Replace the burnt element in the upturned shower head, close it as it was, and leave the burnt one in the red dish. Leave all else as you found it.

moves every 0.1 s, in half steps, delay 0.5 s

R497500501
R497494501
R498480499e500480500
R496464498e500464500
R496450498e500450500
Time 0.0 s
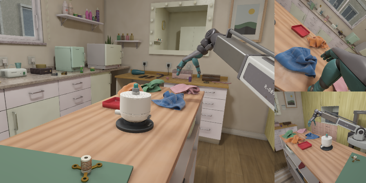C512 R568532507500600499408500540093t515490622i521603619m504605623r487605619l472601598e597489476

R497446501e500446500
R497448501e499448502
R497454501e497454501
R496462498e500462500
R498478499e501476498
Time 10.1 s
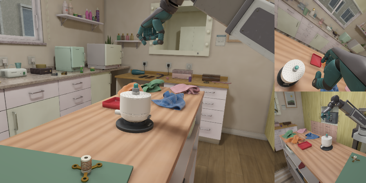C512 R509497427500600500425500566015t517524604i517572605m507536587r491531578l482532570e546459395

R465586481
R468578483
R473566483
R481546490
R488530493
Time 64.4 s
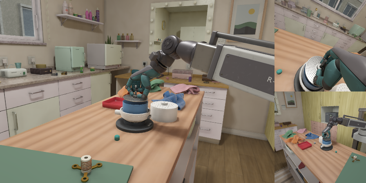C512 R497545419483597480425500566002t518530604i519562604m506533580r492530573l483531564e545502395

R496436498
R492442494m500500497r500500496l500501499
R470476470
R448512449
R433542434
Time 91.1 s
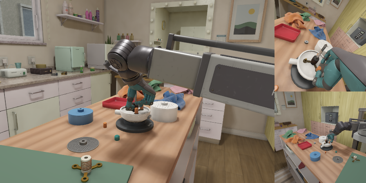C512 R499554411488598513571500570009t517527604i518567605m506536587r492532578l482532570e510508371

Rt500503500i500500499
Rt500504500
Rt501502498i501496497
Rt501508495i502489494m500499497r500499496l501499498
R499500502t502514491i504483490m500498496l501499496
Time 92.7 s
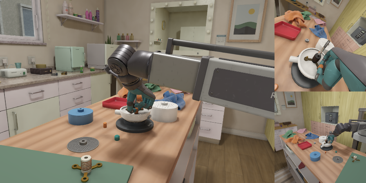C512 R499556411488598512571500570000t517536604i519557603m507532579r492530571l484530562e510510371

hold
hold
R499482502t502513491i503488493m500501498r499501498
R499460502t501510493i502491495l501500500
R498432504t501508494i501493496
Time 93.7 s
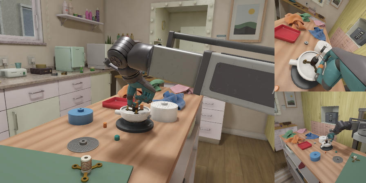C512 R499550411488598513571500570000t518536605i519557604m507532570r492529564l483531557e510504371

R438526573494484503500m500500502r500501500
R442556569495486504500t500502498i501495498m500501503l501500503
R449576561496488503500m500501503r500500501l501500503
R455584555496488503500i501496498m500501503l501500503
R459590551496488503500t500502498m500500503r499500501l500500503
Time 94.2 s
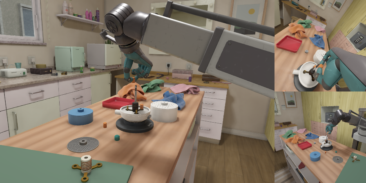C512 R494529417487599510568502573000t518536604i519559605m507532570r492529564l483531556e505486377

R462592545498490504500
R468588539499492502500m500500502l500501503
R474582531499494502500t500501498
R483564518499496502500r501500500
R493544510499498502500
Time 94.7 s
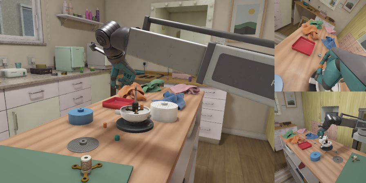C512 R479542433485599503559507581000t518536604i519559605m507533573r492529566l483531559e495495394

R498524504
R499512502
R500506500
hold
hold
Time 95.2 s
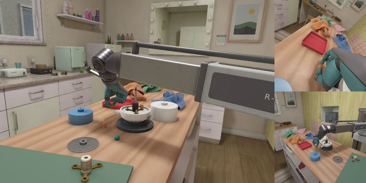C512 R472563441483599500553509584000t518536604i519559605m507533576r492530568l482531561e490513402

hold
R497504501505500498500
R497510501509500496500
R498514499512500495500
R500512500512500495500
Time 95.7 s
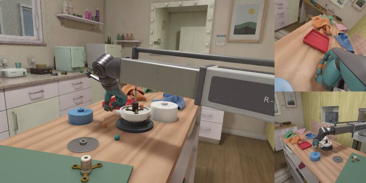C512 R472567442483598500553509584000t518535604i519559605m507533576r493530569l483531562e490516402

R500514500511500497500
R499516502
R499514502503500499500
R500508500t500501499i500497498m500500501r499500500
Ri500499500m500500501r499500500
R500498500t500499500i500501500m500500499r501500500
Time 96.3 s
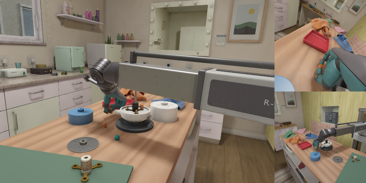C512 R472569442486599507553501585000t518535604i519559605m507533576r493530569l483531562e488519399

Rm500500499r501500500
Rt500499500i500501500
Rt500498500i500501500
Rt500496500i500503500
Rt500493500i499507501m500501504r499500502l500500502
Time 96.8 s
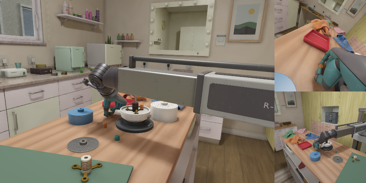C512 R472572442486599511553498585000t518535604i519559605m507533576r492530569l482531562e488523398

Rt500492502i499508501m500502507r499500503
Rt499496500i498506500m500502508r499502505l500500502
Rm499502507r499502504l500500502
R499498502r499501503l500500502
R500480500m500501503r499500504l500501506
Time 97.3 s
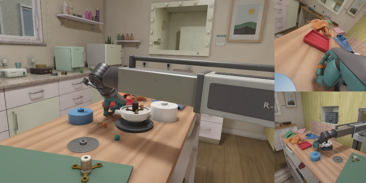C512 R472571442486599511553498585000t518533604i519561605m507533576r493530569l483531562e488522398

R501456498500498500500l500501506
R506428497501490498500m500501501l500500504
R515410492499482497500l500501502
R525406488500472496500
R531414485500464496500
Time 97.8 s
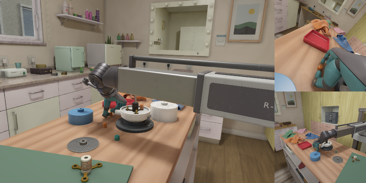C512 R471571442486599511553498585011t517526604i517569605m506535585r492531574l482531565e488522398

R534430484501460494500
R534442484501460494500l500500501
R532452483501460494500
R532458483498462495500
R534464484498462495500
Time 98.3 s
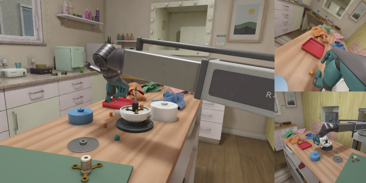C512 R474553440487599509542497591011t517526604i517569605m506536586r491531578l482532570e494507396

R534470484500460496500
R532476483501460494500
R532480483499462493500
R532486483498462495500
R532492483498460495500
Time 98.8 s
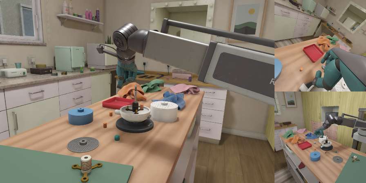C512 R483538436490599505507496600011t517526604i517569605m506536586r491531578l482532570e510494391

R532498483500460496500
R532504483501460494500
R532516483499462493500
R529532484498462495500
R525556486498466495500
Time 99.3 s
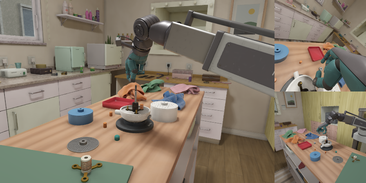C512 R492531431494600502472497596011t517526604i517569605m506536586r491531578l482532570e525489389

R522574489500472496500
R512568495499484497500
R504550497
R500530500
R499516502
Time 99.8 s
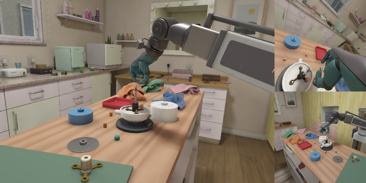C512 R500534426498600500440499580011t517526604i517569605m506536586r491531578l482532570e538491390

R499506502
R497502501
hold
hold
hold
